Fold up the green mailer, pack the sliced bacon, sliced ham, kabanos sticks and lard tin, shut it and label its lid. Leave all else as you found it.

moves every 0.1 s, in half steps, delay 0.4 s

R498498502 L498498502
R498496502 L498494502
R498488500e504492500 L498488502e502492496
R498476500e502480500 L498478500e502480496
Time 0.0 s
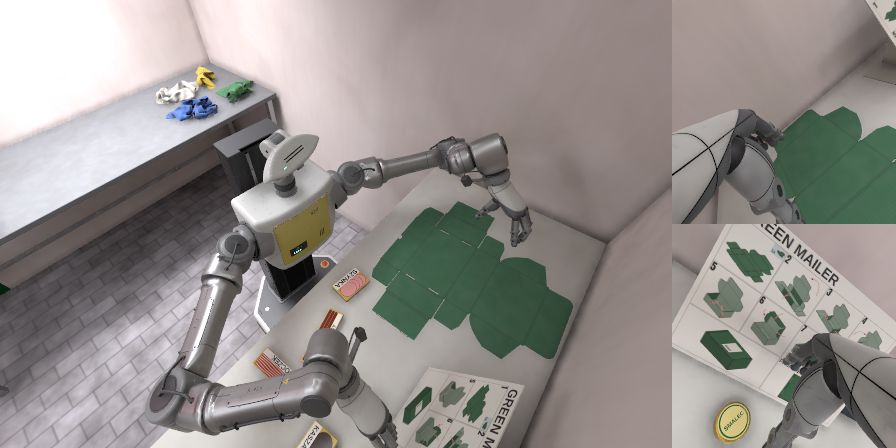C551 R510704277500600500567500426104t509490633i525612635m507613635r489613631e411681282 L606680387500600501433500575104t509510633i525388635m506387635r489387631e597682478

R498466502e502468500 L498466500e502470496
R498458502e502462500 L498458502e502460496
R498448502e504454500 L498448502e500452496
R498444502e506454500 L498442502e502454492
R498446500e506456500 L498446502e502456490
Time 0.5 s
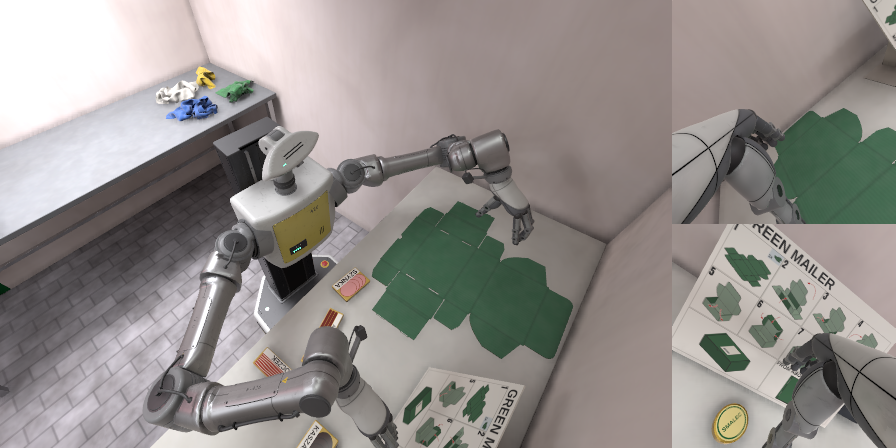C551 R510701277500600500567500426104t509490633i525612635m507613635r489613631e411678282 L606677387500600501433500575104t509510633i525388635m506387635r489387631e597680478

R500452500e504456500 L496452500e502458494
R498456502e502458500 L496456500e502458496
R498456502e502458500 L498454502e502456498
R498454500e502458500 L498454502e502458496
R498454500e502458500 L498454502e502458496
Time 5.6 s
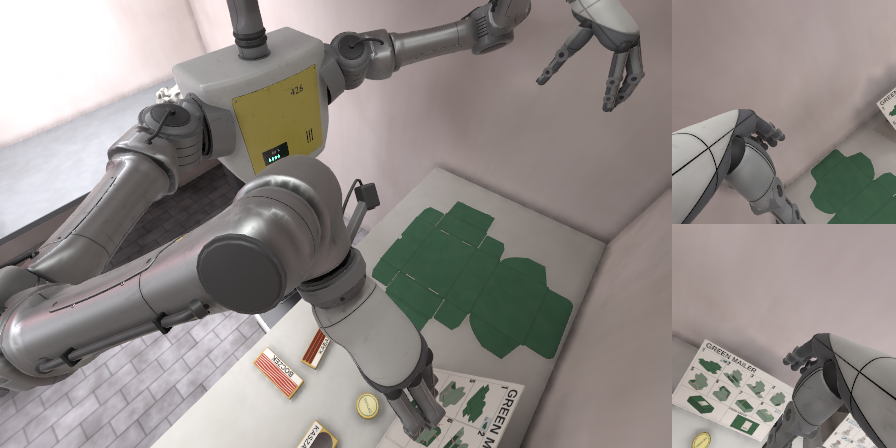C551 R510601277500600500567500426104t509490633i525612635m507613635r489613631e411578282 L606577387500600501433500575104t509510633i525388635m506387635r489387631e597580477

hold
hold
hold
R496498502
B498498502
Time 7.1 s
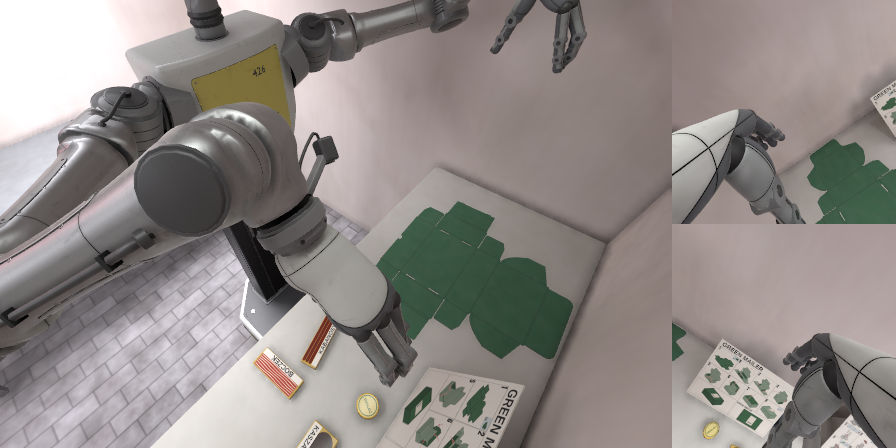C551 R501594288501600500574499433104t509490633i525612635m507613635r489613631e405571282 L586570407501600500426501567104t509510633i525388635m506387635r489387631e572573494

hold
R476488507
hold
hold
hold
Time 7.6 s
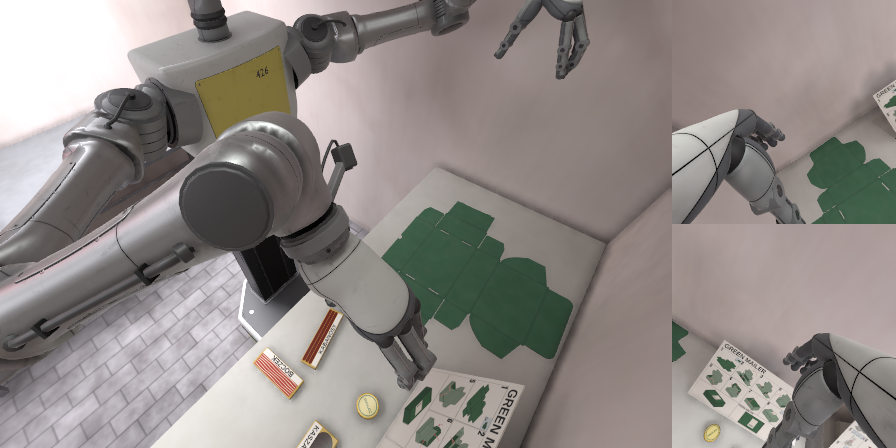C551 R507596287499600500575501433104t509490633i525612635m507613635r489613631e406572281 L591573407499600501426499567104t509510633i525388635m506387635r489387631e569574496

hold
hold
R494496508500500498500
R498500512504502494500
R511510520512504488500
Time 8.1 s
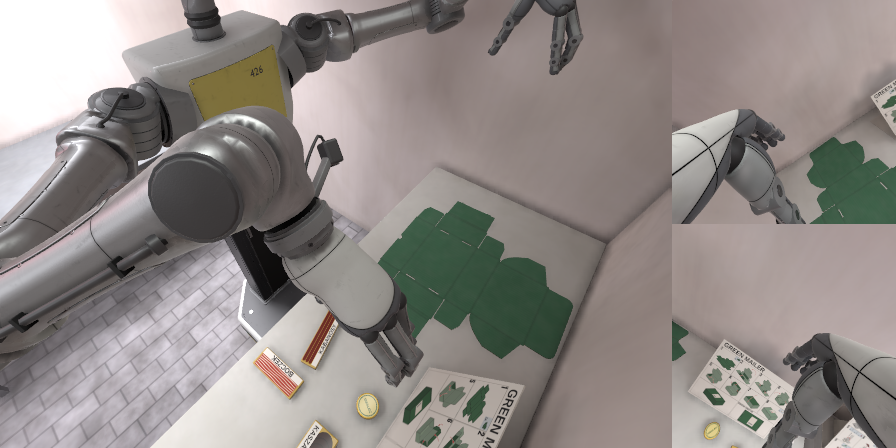C551 R505595287500600500575500433104t509490633i525612635m507613635r489613631e405572281 L588572407500600501426499567104t509510633i525388635m506387635r489387631e569573496

R527520529523504481500
R539524541531506475500e508542498
R544524553541510469500e506548500
R548522567553514464500e506558502
R548520577565518460500e504572504
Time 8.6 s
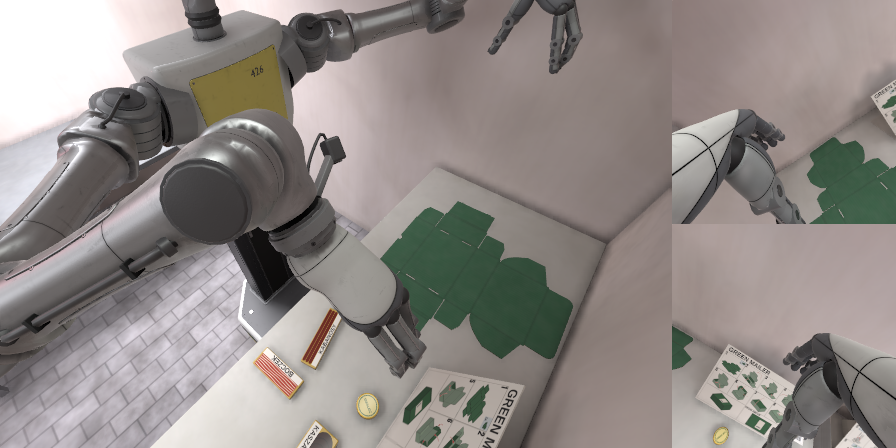C551 R507596291505600506573500432104t509490633i525612635m507613635r489613631e406573281 L588571408500600501426500567104t509510633i525388635m506387635r489387631e569573496

R543514585579522460500e496582506
R539508589595524461500e494600512
R531502589613526463500e487612520
R520500581629528470500e479626529
R504502566643528478500e473640543
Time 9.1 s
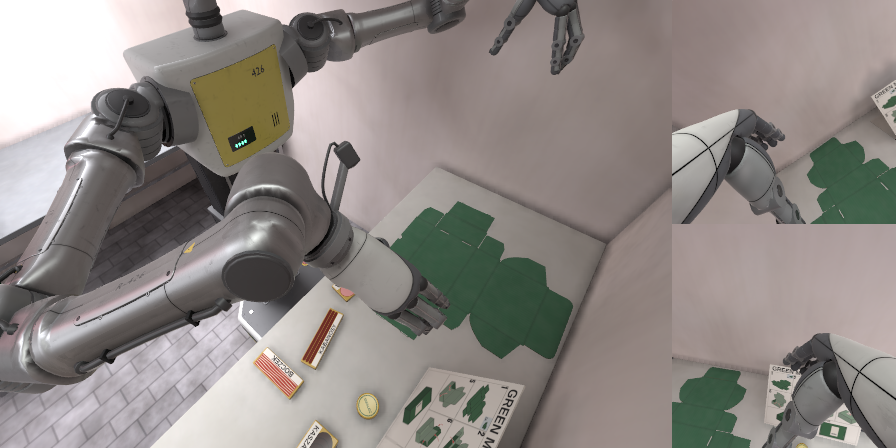C551 R521602308537581546566512426104t509490633i525612635m507613635r489613631e406586281 L588571407500600501426500567104t509510633i525388635m506387635r489387631e569573496

R491508546652526487500e466646557
R481522521658524495500e458644569
R474540493664524503500e449640583
R467564467668528507500e443636598
R462592447670530511500e437628614
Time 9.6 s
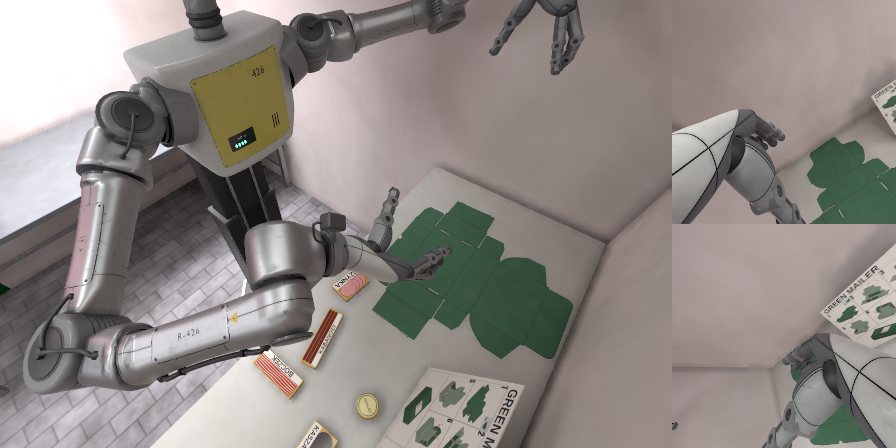C551 R529599329565493575559567455104t509490633i525612635m507613635r489613631e402615287 L588571407500600501426500567104t509510633i525388635m506387635r489387631e569573496

R452622435668534513500
R440652432666538513500
R426682440664544513500
R411702461658546513500
R400712489650548513500
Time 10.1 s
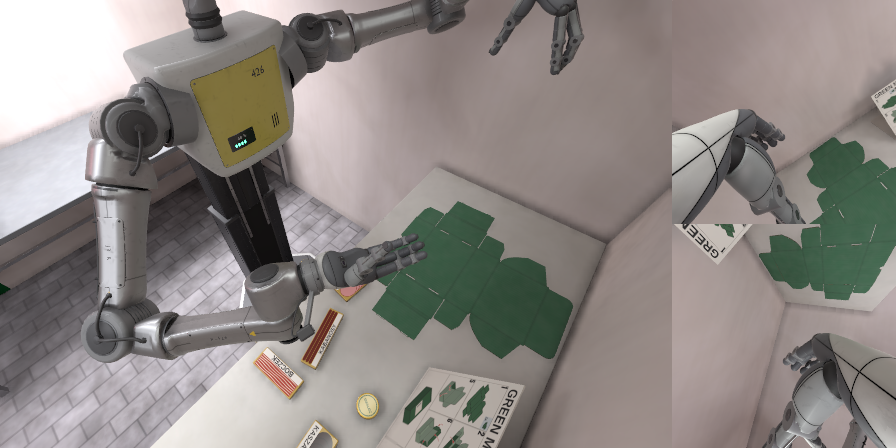C551 R522613319578438489557562554104t509490633i525612635m507613635r489613631e388648308 L588571407500600501426500567104t509510633i525388635m506387635r489387631e569573496

R391712517640552514500e434534634
R387702545630552516500e440520622
R386686567620552516500e446510616
R391662583606550515500e455502611
R399636591592548515500e463494599
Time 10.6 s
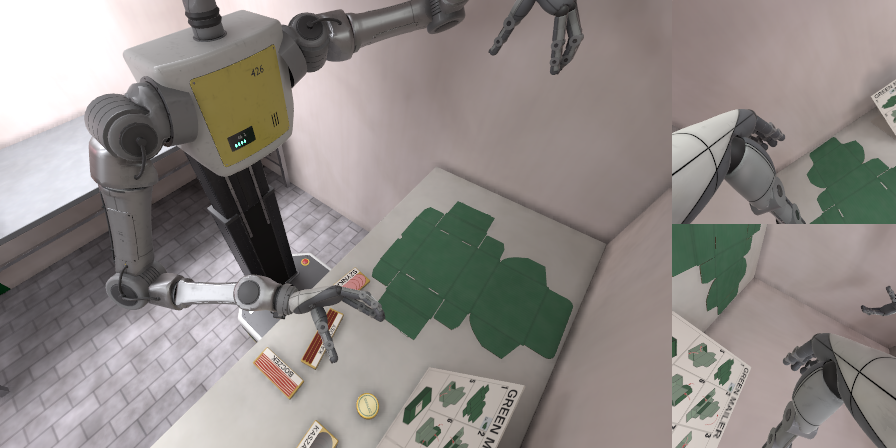C551 R500665306559522423580476555104t509490633i525612635m507613635r489613631e369669344 L588571407500600501426500567104t509510633i525388635m506387635r489387631e569573496

R409610591580542514500e469492587
R423586586566536514500e476490571
R440562574552528512500e482490555
R454542557538522509500e487492540
R469526537524514507500
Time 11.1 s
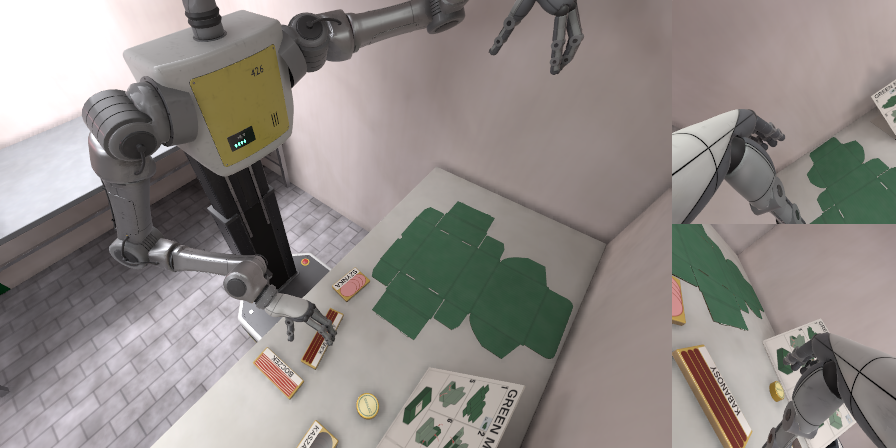C551 R472711327524589462593467483104t509490633i525612635m507613635r489613631e355670375 L588571407500600501426500567104t509510633i525388635m506387635r489387631e569573496

R483512518512506504500
R494504506
hold
hold
hold
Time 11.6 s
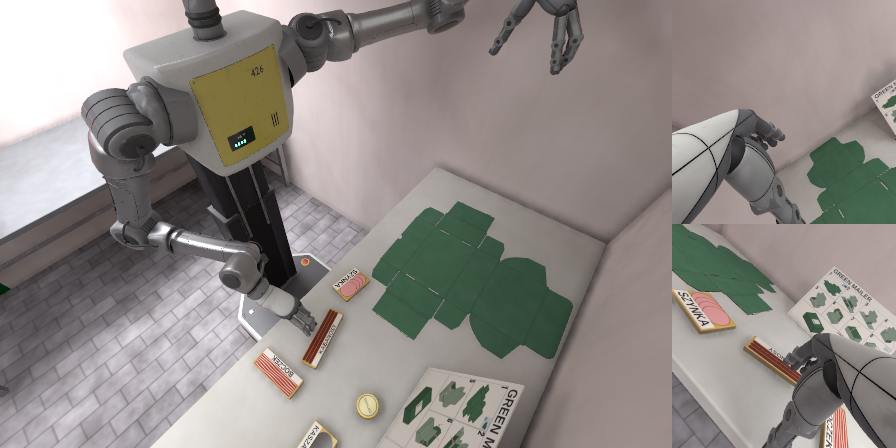C551 R459724343512599493588486455104t509490633i525612635m507613635r489613631e350668389 L588571407500600501426500567104t509510633i525388635m506387635r489387631e569574496

hold
hold
R496498500
hold
R496498500
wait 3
Lt502489503i501492497m500496500r500499500
Lt507457505i502478489m500482497r499491498
Lt513421494i503466478m499467490r497476490
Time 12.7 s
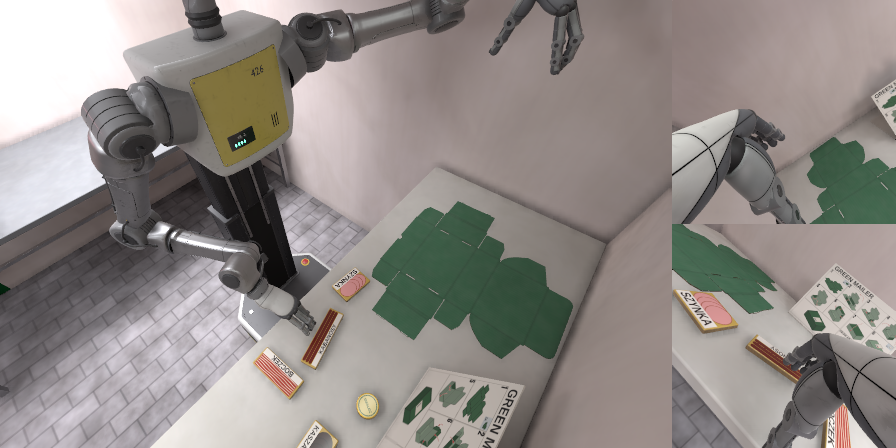C551 R459724344512599494588487455104t509490633i525612635m507613635r489613631e349668389 L588571407500600501426500567104t509510633i525388635m506387635r489387631e569574496

Lt518407473i503468475m498458480r495471485
Lt515429466m498471483r494470480
Li501490490m499485488
Li500495494m500492492r497490490
Lt502493493r499496495
Li500499499
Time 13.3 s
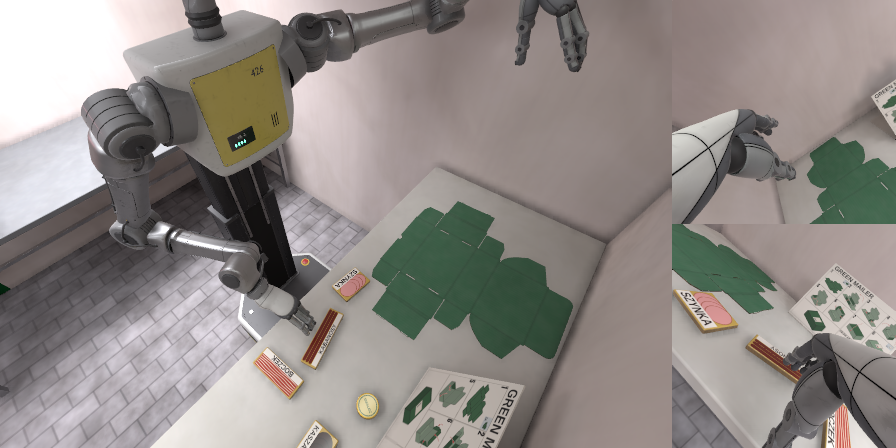C551 R459724344512599494588487455104t509490633i525612635m507613635r489613631e349668389 L588571407500600501426500567065t521436630i528357618m506353626r486364623e569574496

Rt502511503i501508497m500503500r500501500 Li501496495
Rt507543505i502522489m500518497r499509498
Rt513579494i503534478m499534490r497524490
Rt518593473i503532475m498543480r495529485 Li500496495
Rt515572466i502520482m498529483r494530480
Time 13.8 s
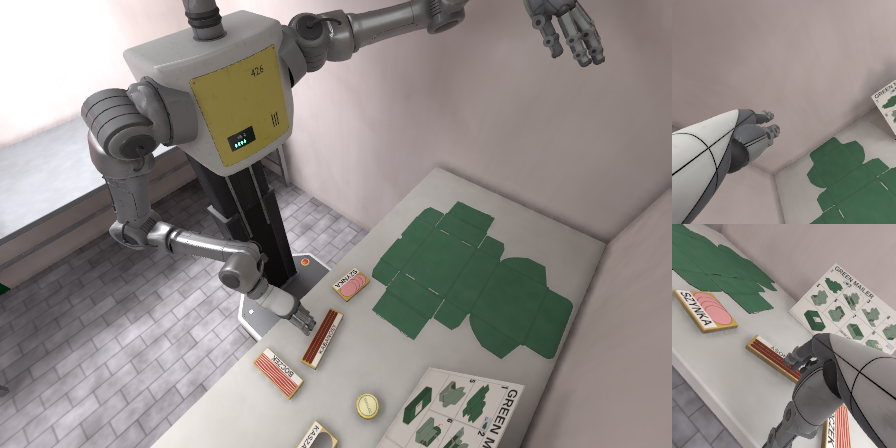C551 R459724344512599494588487455104t509490633i525612635m507613635r489613631e349668389 L588571407500600501426500567038t530396602i528350610m505335610r481344606e569574496

Rt509538474m499512490
Ri500505494m500507492r497510490
Rt502506493r499504495
L496506502
R496496500500500498500i501504495 L500542512500502500500e487510538
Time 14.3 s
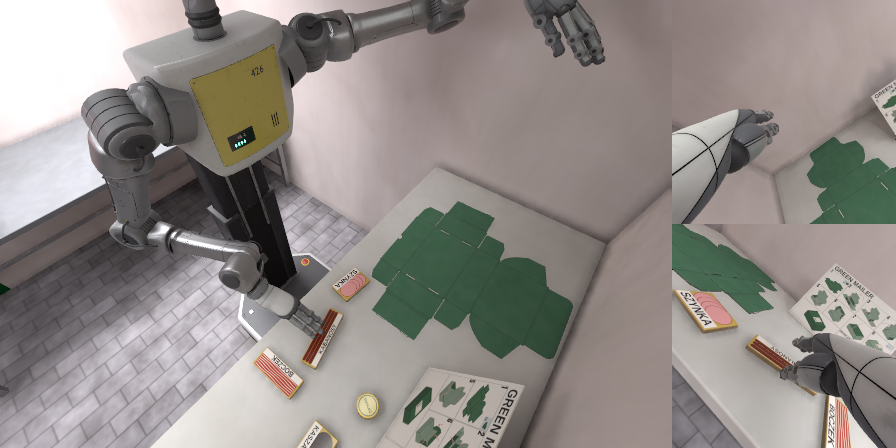C551 R459724344512599494588487455049t526588617i528648613m505658618r484645616e349668389 L588571407500600501426500567038t530395601i528348608m505335610r481344606e569574496

L503582524498504498500e474526567
R496520500 L505604532498504498500e468536577
R498546502i500501499 L505608532498504500500e468540569
R498538500i500504495 L505606530498506500500e468540559
L505606528
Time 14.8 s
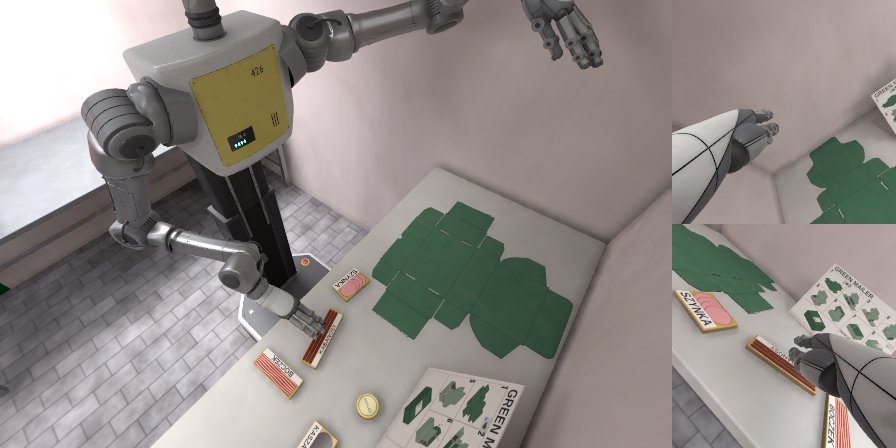C551 R458724343512599494588486455037t530604601i528650611m505665610r481656606e349668389 L589575408500600501426500567038t531395601i528348608m505334610r481344606e568574499

L505606528500504498500
Ri501504495 L505606528500504498500
R498500500 L505606530498506498500
L505606530
L505608530500504498500
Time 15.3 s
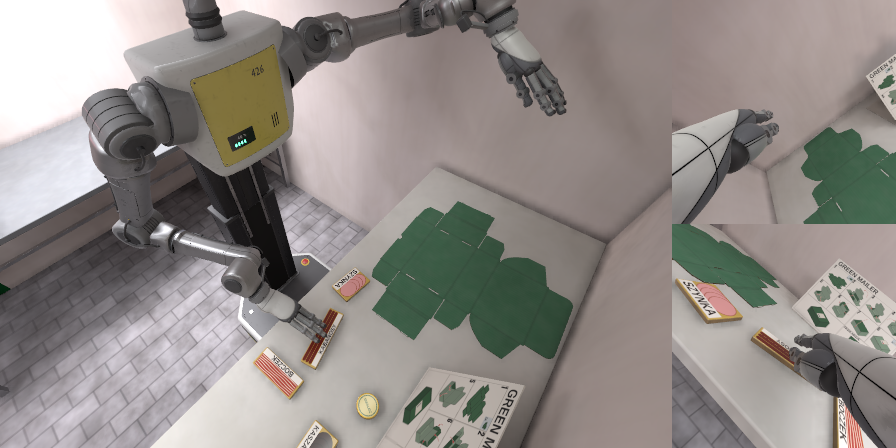C551 R458730344513599494588486455038t530604601i528651610m505665610r481656606e350668390 L591603416501600499429501570038t530395601i528348608m505334610r481344606e559584517

Ri500503496 L505608528500504498500
L505606530498506498500
L505606530
L505606530500504500500
L505606528500504500500
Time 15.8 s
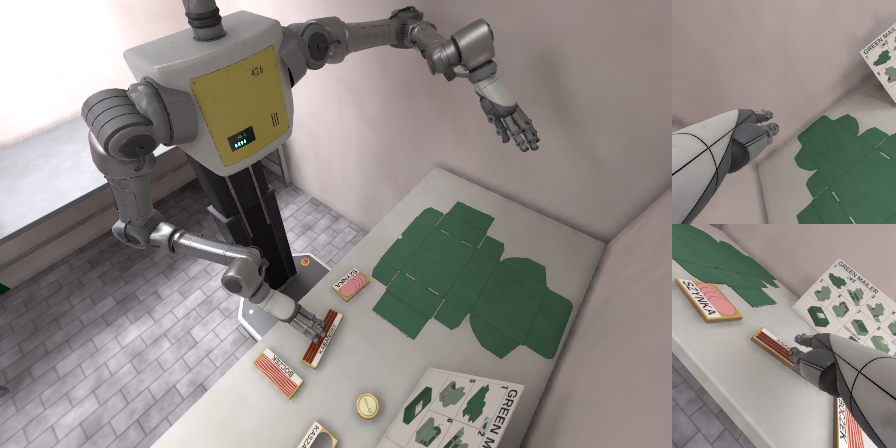C551 R458730344513599494588486455038t530604601i529652608m505665610r481656606e351668390 L593631424502600498432503573038t530395601i528348608m505334610r481344606e550597527

L507606528498506498500
L507606530
L505606530500504498500
L505606530500504498500
L505606530498504498500
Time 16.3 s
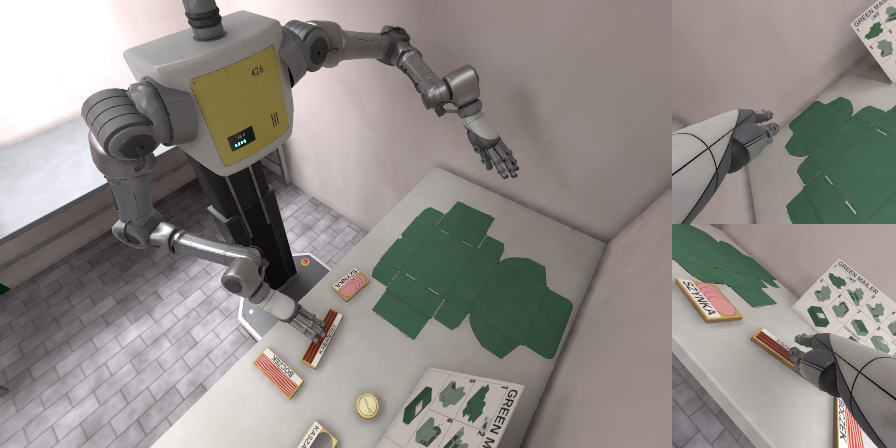C551 R458730343513599494588486455038t530604601i528652608m505665610r481656606e351668390 L596660431502600497435504576038t531395601i528348608m505334610r481344606e541611533

L505606530498504498500
L505606528498504498500
L505606526500504498500
L503606520500504498500
L502606514
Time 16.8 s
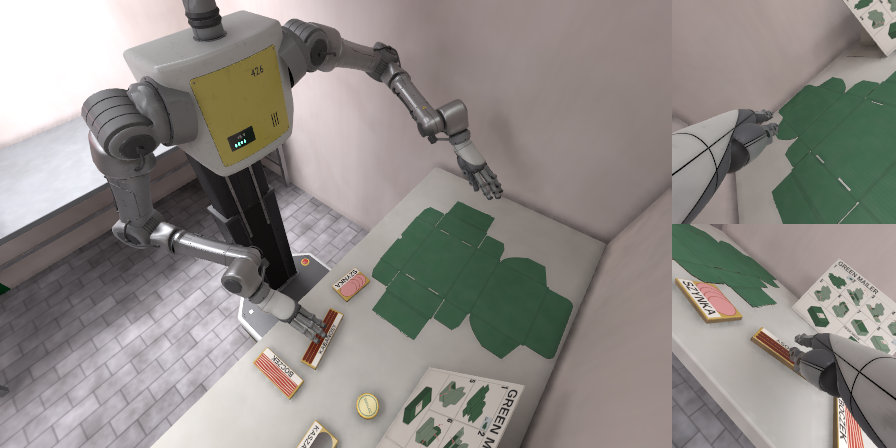C551 R458730343513599494588486455038t530604601i528652608m505665610r481656606e351668390 L598688439503600495439505579038t531395601i528348608m505334610r481344606e533624533

L500608508
L498602504500500498500
L498562500
L498522500
hold
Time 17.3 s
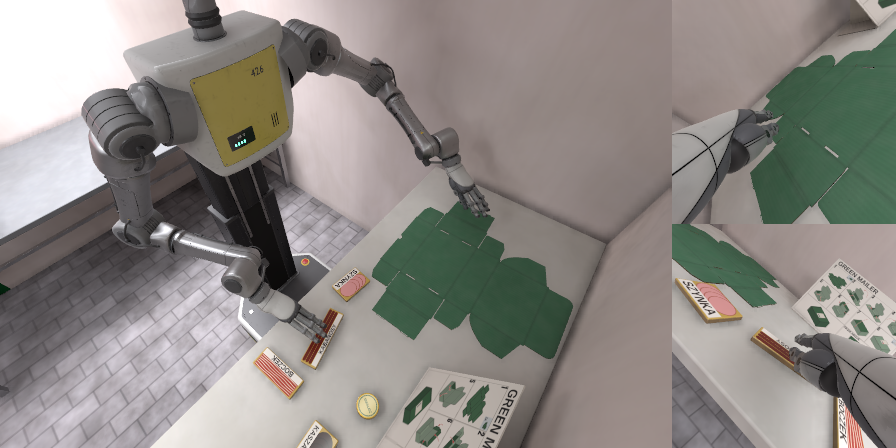C551 R458730343513599494588486455038t530604601i528652608m505665610r481656606e351669390 L600717445503600495442506581038t530395601i528348608m505334610r481344606e529636528

hold
hold
hold
L496496498
L494494498
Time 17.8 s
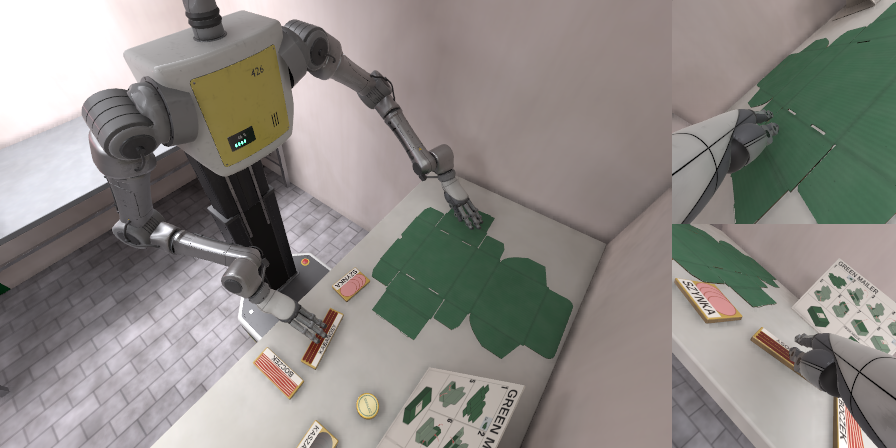C551 R458730343513599494588486455038t530604601i528652608m505665610r481656606e351668390 L600732445504600494442507581038t530395601i528348608m505334610r481344606e528643523

hold
hold
hold
R494514500
R490530500
R490536500
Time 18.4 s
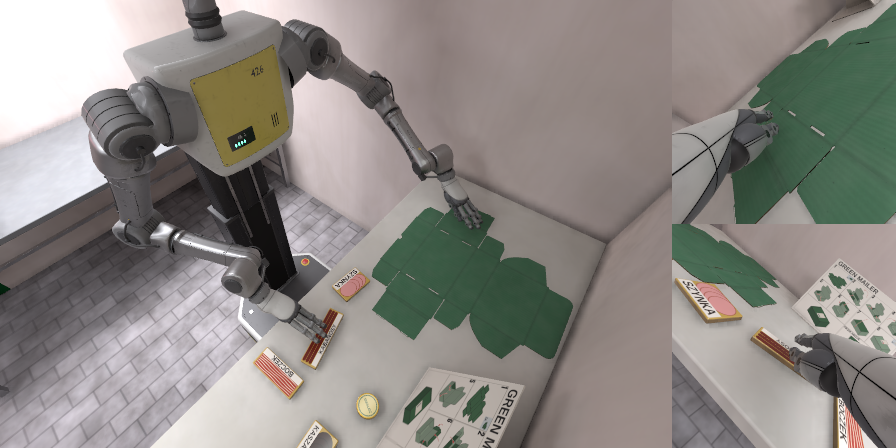C551 R458730343513599494588486455038t530604601i528652608m505665610r481656606e351669390 L599731445504600495442507581038t530395601i528348608m505334610r481344606e528643523

R490536500
R490536500
R492534498
R511522482
R529514463i500501498m500499502
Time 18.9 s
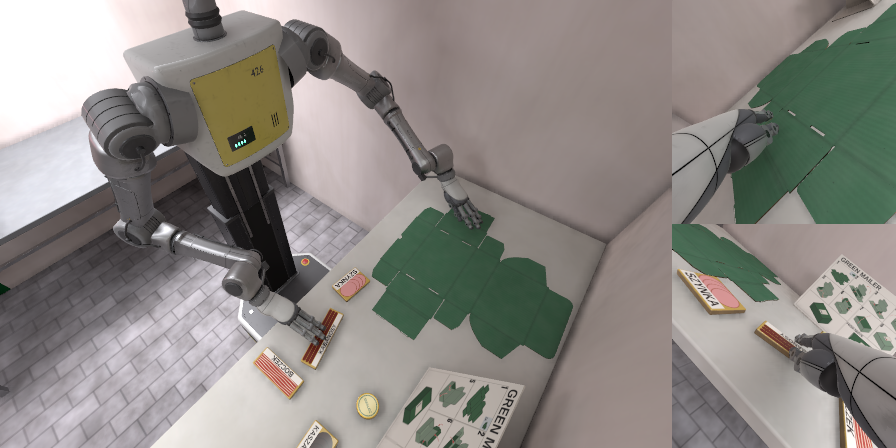C551 R457735343513599494588486455038t530604601i528652608m505665610r481656606e351669391 L599731445504600495442507581038t530395601i528348608m505334610r481344606e528643523

R542510449
R542508443i500496503m499497504
R528506441i500500499
R512506438i499496503m499496505
R490506436i499500497m499495505r499499502
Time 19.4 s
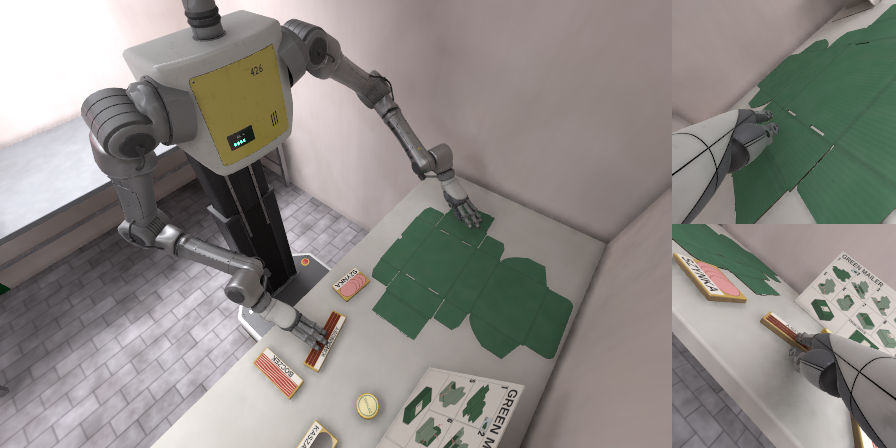C551 R459741340515599492588483455041t530604601i529655605m505668607r481657604e355670389 L599731446504600494442507581038t530395601i528348608m505334610r481344606e528643523

R476506439m499495506
R477506461i499498499m498494507
R488506484i500500498m498494507r499496504
Rm497493509r499495505
Ri500499501m497492509r499496503
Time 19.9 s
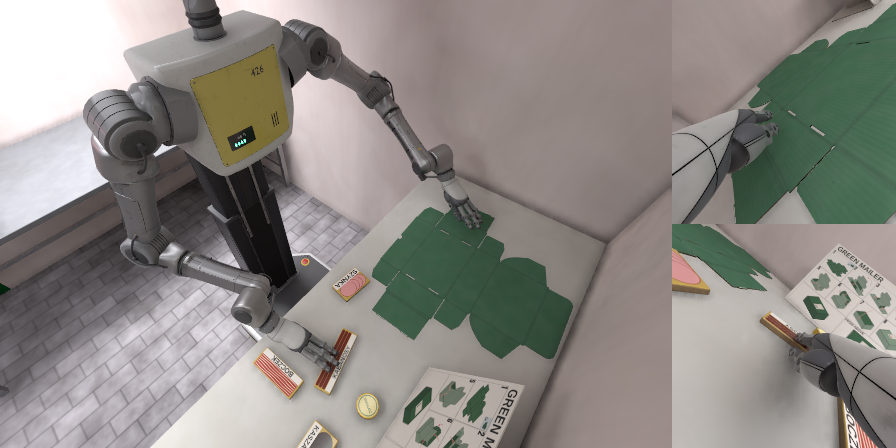C551 R466741325515598492588483456041t530604601i529655605m506668607r481657605e360673375 L599731445504600494442507581038t530395601i528348608m505334610r481344606e528643523

R496502500i500499504m497493508r499499501
R496484498m497494507r500499501
R498462500i500498504m497493508r500499501
R504446512i500501500m498494506r501500500
R509446532i500501499m501500499
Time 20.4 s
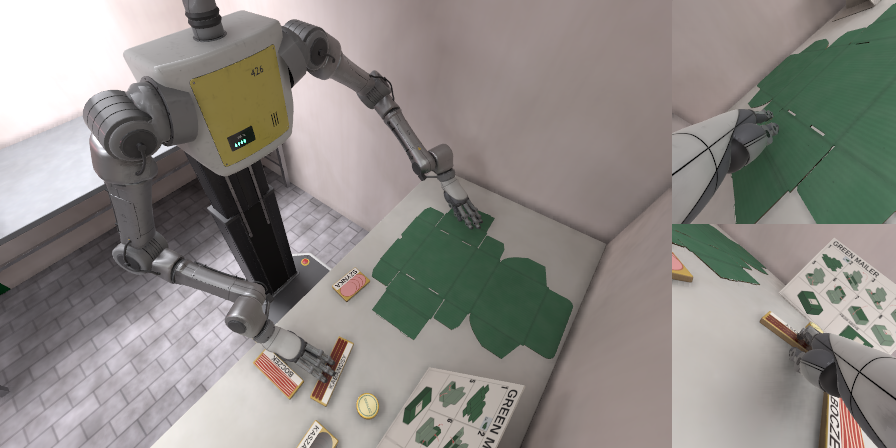C551 R464741320515599492588483456041t530604601i529655602m505668608r480656605e358672371 L599731445504600494442507581038t530395601i528348608m505334610r481344606e528643523

R516466565m502504495
R519488589m502505495
R521498601m501503497
R521500601
R521500599e514498570
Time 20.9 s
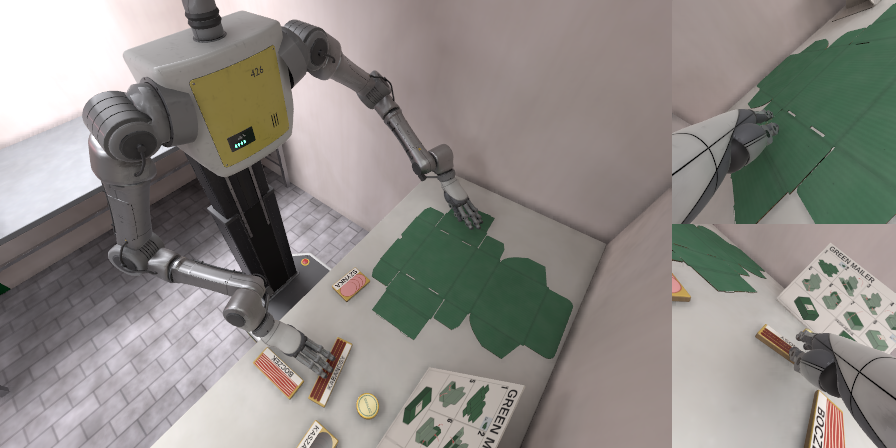C551 R464732323513599494588486455037t530604601i529655605m503661615r481656606e356671370 L599731445504600495442507581038t530395601i528348608m505334610r481344606e528643523

R519502601e503496540
R519500601e498496516
R519500599e500500504
R521500601e504502496
R521500601e510506488
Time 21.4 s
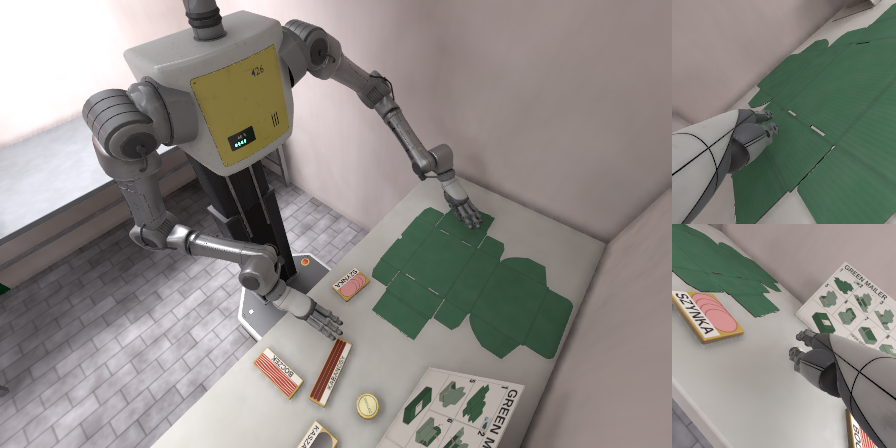C551 R470730348513599493588486455040t530604601i529655605m504665610r481656606e360673391 L600731445504600494442507581038t530395601i528348608m505334610r481344606e528643523

R521500601e516506496
R519500593e520508499
R512500558e516506494
R501500522e506504492
hold
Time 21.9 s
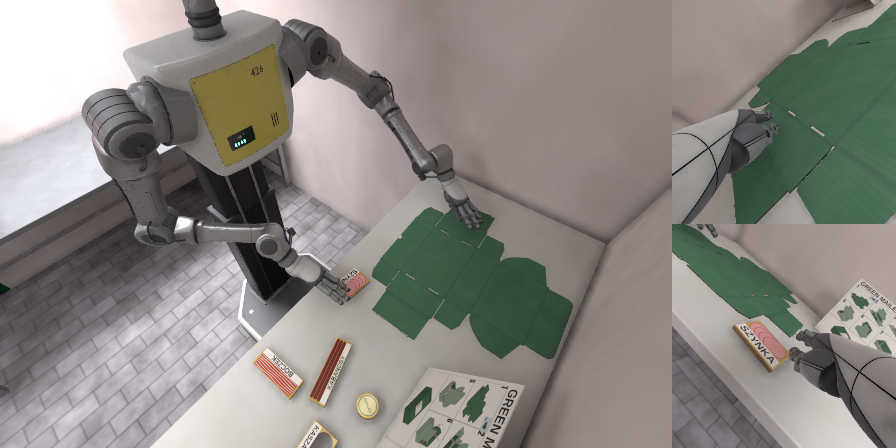C551 R476730374512599493588486455040t530604601i529655605m504666610r481656606e361673393 L599731445504600495442507581038t530395601i528348608m505334610r481344606e528643523

hold
hold
hold
R498516500
R496530500
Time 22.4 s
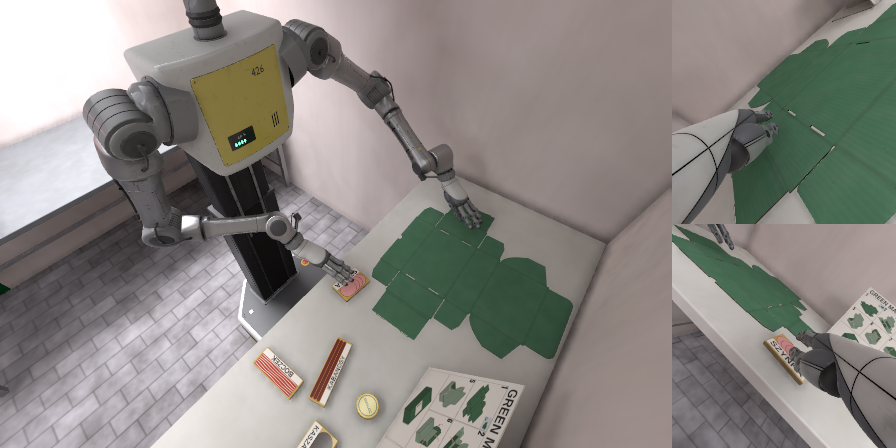C551 R479730387513599493588486455040t530604601i529655605m505666610r481656606e364674393 L599731445504600495442507581038t530395601i528348608m505334610r481344606e528643523

R494538500
R494536500
R496536502
R494534498
R478522483
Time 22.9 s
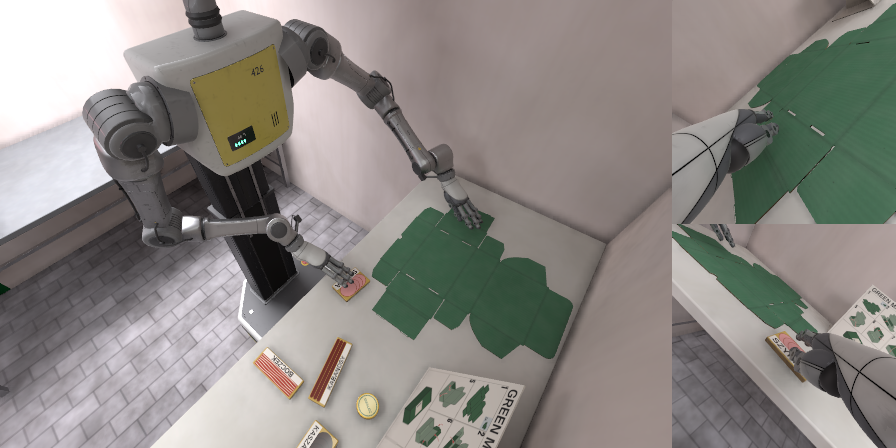C551 R479734387512599494588486455040t530604601i529655605m505666610r481656606e364674393 L599731445504600495442507581038t530395601i528348608m505334610r481344606e528643523

R461512465e471494471
R453508453m499496505e465490461
R451506451m499495506r499498502e465488463
R451506451i499498503m499494507r498498503e465488467
R451506453e465488467
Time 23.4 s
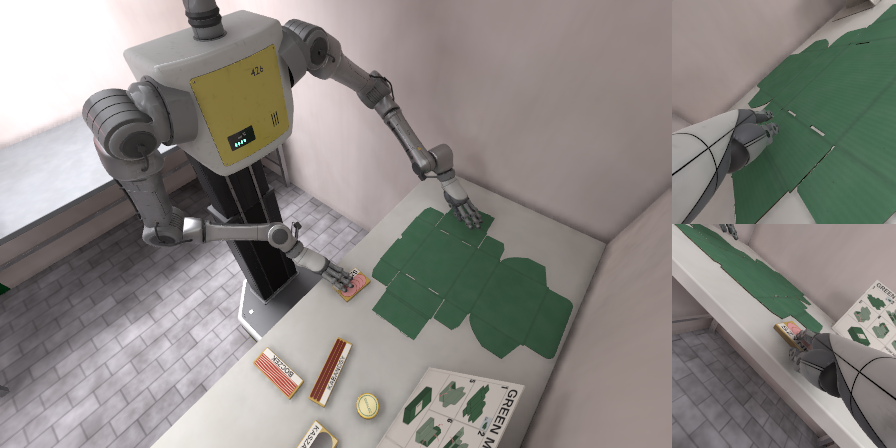C551 R478741386514599493588484455042t530604601i529656603m506669605r482658603e364674393 L599731445504600494442507581038t530395601i528348608m505334610r481344606e528643523

R451506453i499497504m498493508r498497504e467486465
R451506451m498493508r498498502e467484465
R451506451i499497503m498493508r498499501e469484465
R451508453m498493509r499499501e469482465
R451508451i499498502m498492509r499498502e469480465
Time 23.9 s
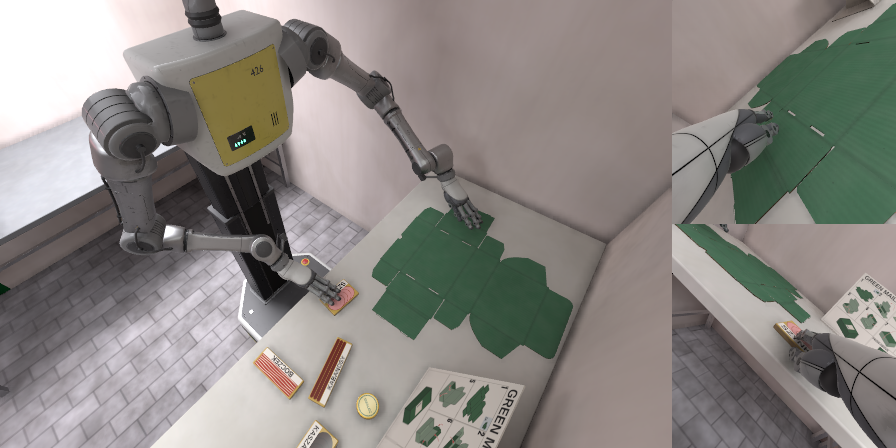C551 R467741375515599493588483456042t530604601i529656603m506669606r481658604e354670384 L599731445504600495442507581038t530395601i528348608m505334610r481344606e528643523

R451508453i499497503m498491510e471480465
R451508451r500497503e471480463
R449508450m497490511r500497503e471478463
R449508450m497490511e473478463
R453508457i499498503m497490511e477478465
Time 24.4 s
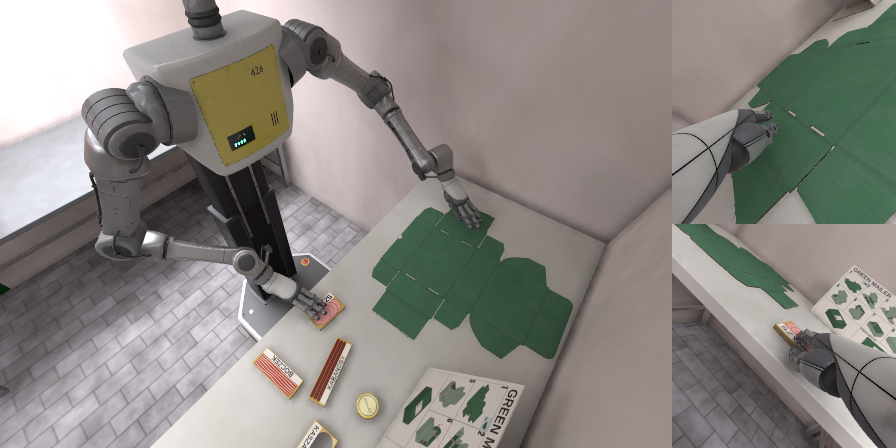C551 R456741363515599492588483456042t530604601i529656604m505669607r480658604e344665377 L599731445504600495442507581038t530395601i528348608m505334610r481344606e528643523

R469508469m497489511
Rm497489511r500498502
R492510496i499498502m497489511
Ri499499501m497489511r501498502
R494506500
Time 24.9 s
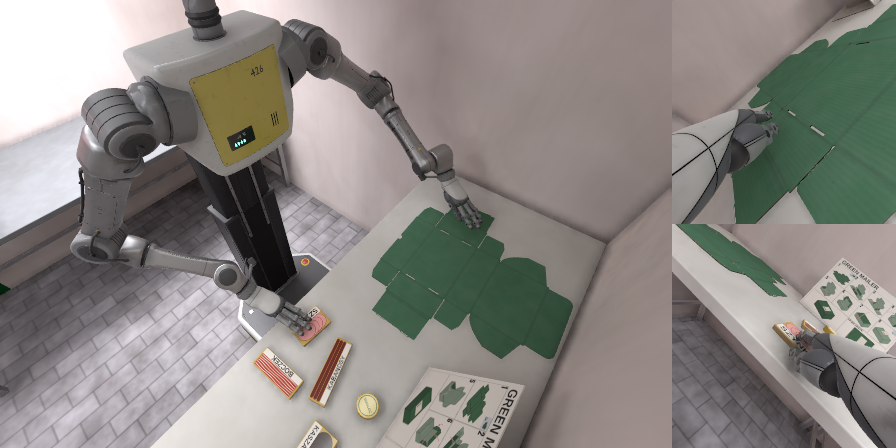C551 R445741351516598492588483456040t530604601i529655605m505667608r480656605e336659371 L599731445504600494442507581038t530395601i528348608m505334610r481344606e528643523

R496484498r501498503
R500460498m497489511r501499501
R520448503i500501499m498491509r500501499
R544452509i501501498m501502499r500502497
R571470518502500504500m502508492r500502498
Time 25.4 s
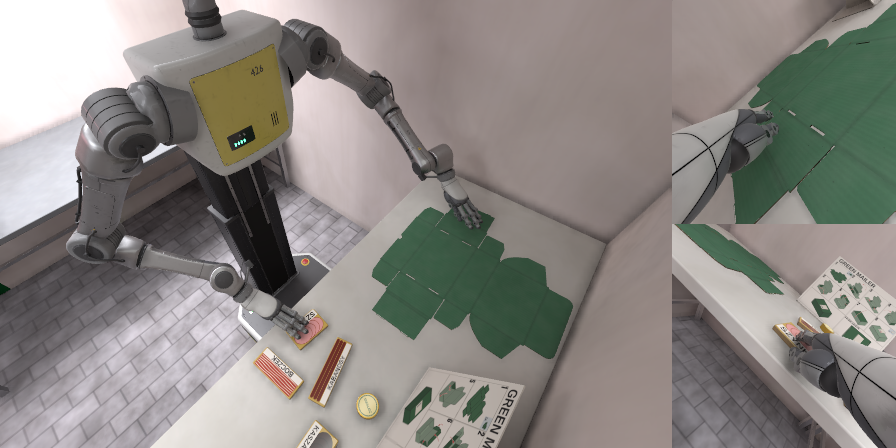C551 R444741349516598492588482456040t530604601i529654606m505666609r481655606e335658371 L599731445504600494442507581038t530395601i528348608m505334610r481344606e528643523

R593486525m502508491e579548476
R603496527m501506494
R603498527502498502500m501503497
R603498527
R603498527
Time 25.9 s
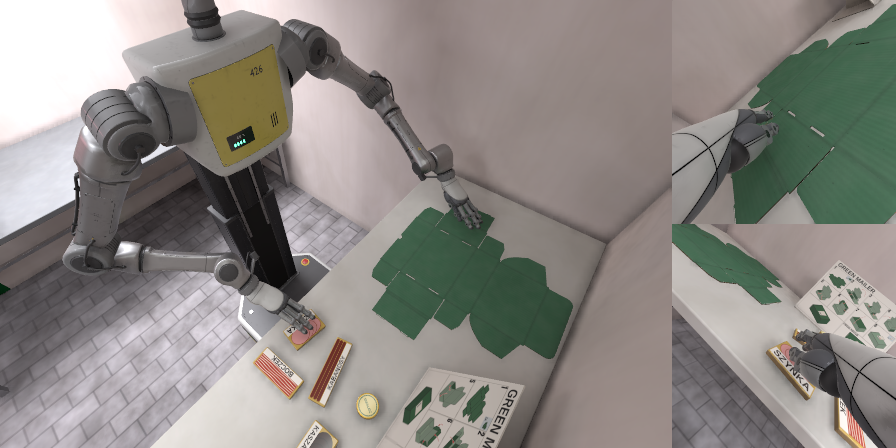C551 R452731351512599494588486455037t530604601i529654605m503660617r481656606e339660363 L599731445504600495442507581038t530395601i528348608m505334610r481344606e528643523

R601500529500500502500e606536507
R601498527e608528505
R603498525502500502500e608522509
R603498527e608516515
R603498527e608512515 L498498500
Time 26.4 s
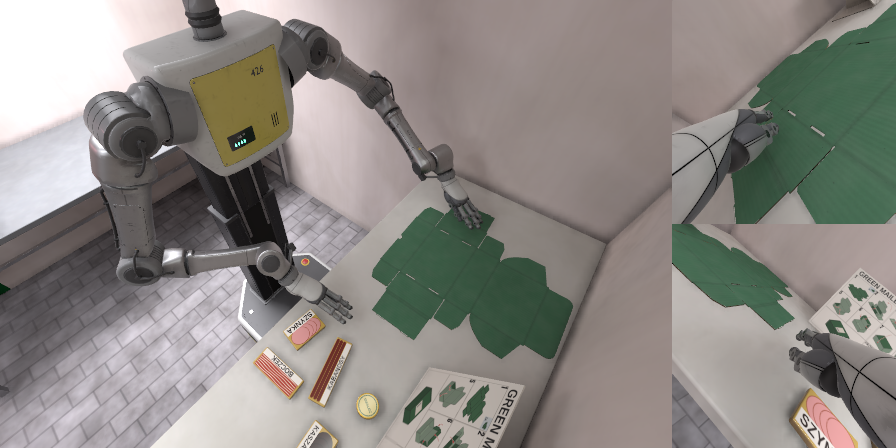C551 R479731358511599495589488455040t530604601i529654604m505665610r481656605e365673362 L599731445504600495442507581038t530395601i528348608m505334610r481344606e528643523

R601496527500500500500
R601496527502498500500
R603496527502498500500
R601498527502500502500
R595498527e606476505
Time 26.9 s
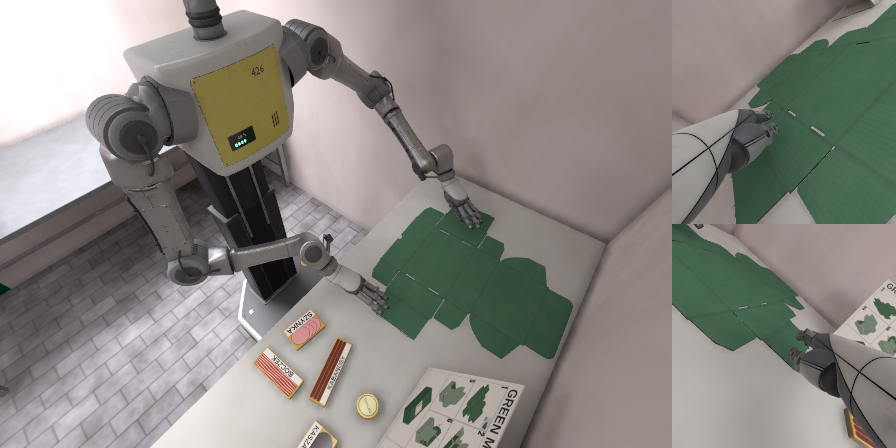C551 R507731365508600496589491455040t530604601i529654604m505666610r481656605e393678365 L600731445504600495442507581038t530395601i528348608m505334610r481344606e528643523

R560498516e568480492
hold
R496498500
hold
hold
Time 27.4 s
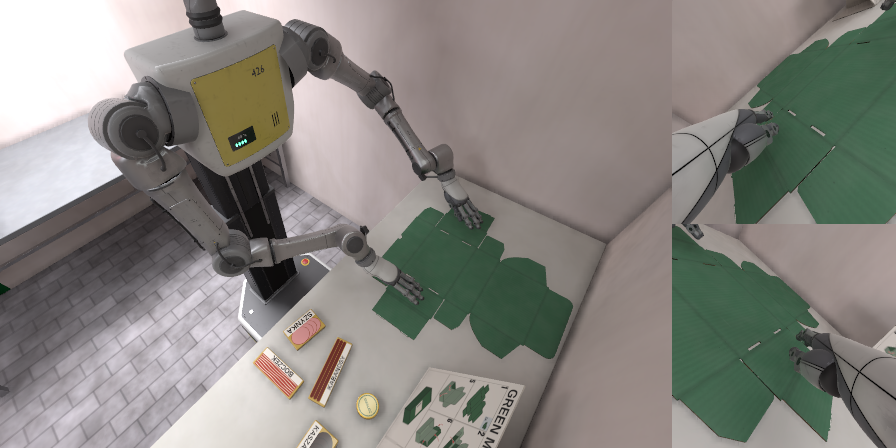C551 R534731373506600497589494456040t530604601i529654604m505666610r481656605e422675369 L600731445504600495442507581038t530395601i528348608m505334610r481344606e527643523

hold
R498522500e508496486 L494522500
R496544500e513494478 L488542500
R492552498e510496486 L484550502500498500500
R490546500 L486544506
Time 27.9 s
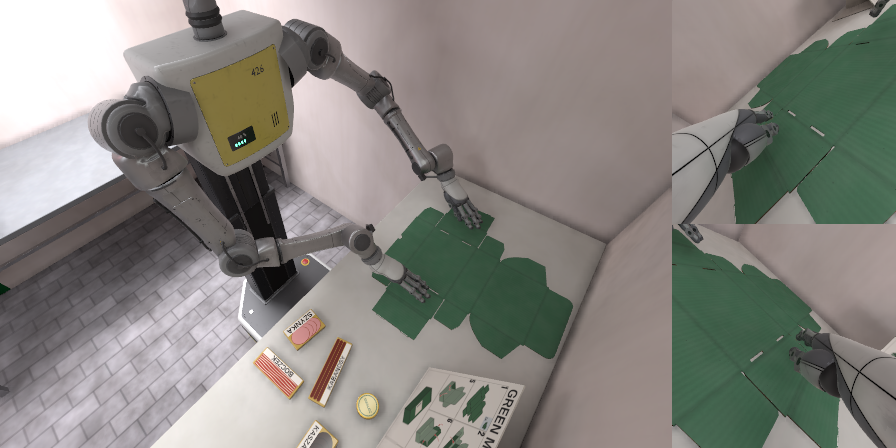C551 R537731373506600497589493456040t530604601i529654604m505666610r481656605e424674369 L599731445504600495442507581038t530395601i528348608m505334610r481344606e527643523

R488538506 L486538510
R484534508t500501500 L486532514
R488528504i500500501m500496505 L488528510t500502502i501499498m500503504
Rt499496506i500499502m500495506 L492522508t499505506
Rt498494508m500495507 Lt498507509i501504504
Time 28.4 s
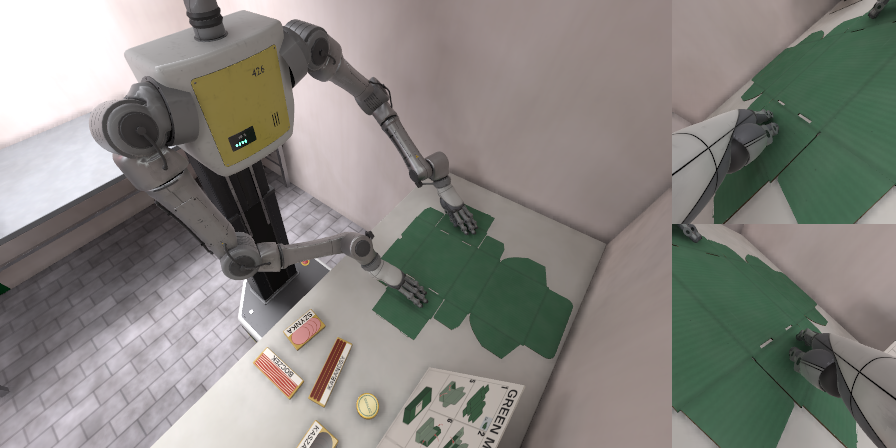C551 R536740373507600497589492456039t531605599i529654604m505667608r481656605e426674366 L598740446504600494441507581038t531394600i528347607m505333608r481344606e525647520

Rt497491512i500497504m500494507r499496505 Lt498506508i501502501m500506507r500503504
R490516504t497489513i500496505m500491511 L488516508t498507509i501504504m500507508
R468516511t497488514m500492509r499495506 L468516513t498508510i502502500m500508509r500503504
R441516518t496487515i500495505m501492510r500494507 L443516520510502506500t497509511i501505503
R425518522t496485517i500496505m501491510 L427516526t497510512i502503501m501508509
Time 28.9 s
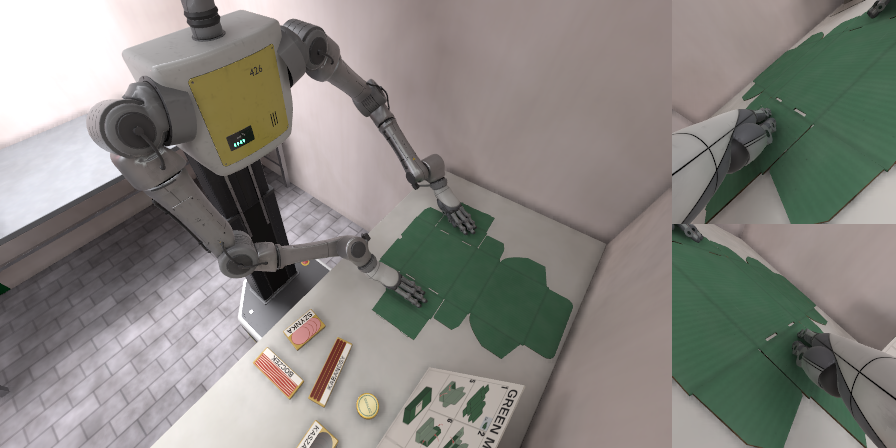C551 R535743374511599496589488456037t532611592i529658601m504671603r481660601e424674367 L597743446506599491441511580037t532390594i528344603m505330604r481342603e524649519

R423518522t496486516i500496505m501491510r501494507e448512504 L425516526t497511513i501500498m501508510r500504505
R425520520504502512500t496486516m501490511e450508504 L429518524510502506500i501497495m501509510
R427520520t497487514i500497503e450508506 L431518524t497511514i501500500m501509511r501504504
R425522520504502512500t496486516i500498502m502491510e448508510 L431518524510504508500t497512514i500499500m501511512r501505504
R425522520504502512500m502491511e448506510 L429518524t496513515i499499501m502512513r501504504
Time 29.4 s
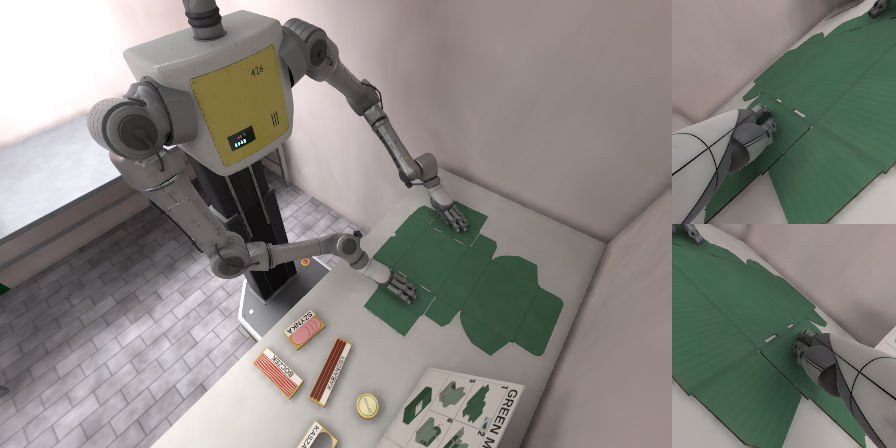C551 R527742377512599495589488456036t532610594i529656604m504669606r480657604e416677369 L589742449507599490442512580036t532391595i529345603m504331605r480342604e516650524

R425520520i500497503e448504510 L429518526t496514516i499500502
R425520520m502489512e448502510 L427520526510502506500t496517518i499502504m502512513r501504504
R425522520506504512500t496486516m502490511e448500512 L427520526t495517518m502513513r501503503
R423522522i501498502r501496504e448498512 L429520524510504508500t496516517m503513513r502503503
R423522522t496485517m502489511e448498510 L429520524t495517518m503513513
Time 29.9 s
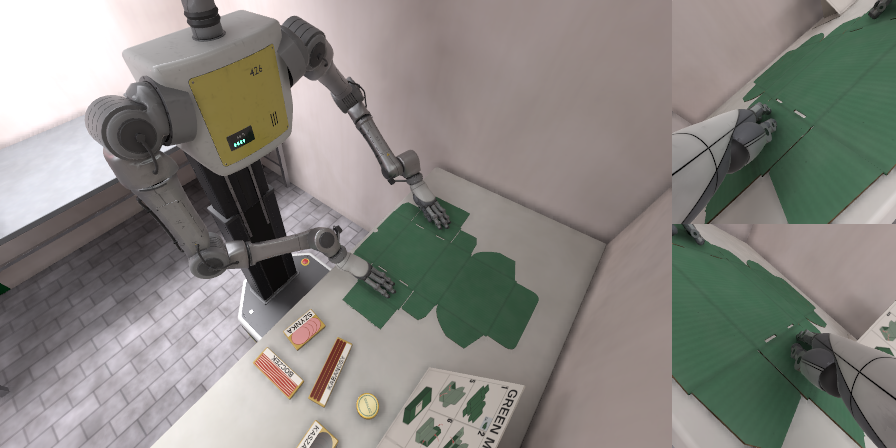C551 R511742383512599495589487455037t531608596i529655605m504668607r480656605e400679370 L574742454507599490443512581037t532391595i530343601m504332607r480344605e503651531

R425522520t496483518e450496510 L429522526t495518519
R425522520t495482518i500499501m501489512e450494512 L429522526r501501502
R423522520504502514500t495481519m501488512r501497503e452492513 L429522526514504508500t495519519m503513513
R423524520t495480520m501487513e452492513 L429522526t495520520r501502502
R429524518m502489512r501498502e456492511 L433522524t495521520m503513513r501501501
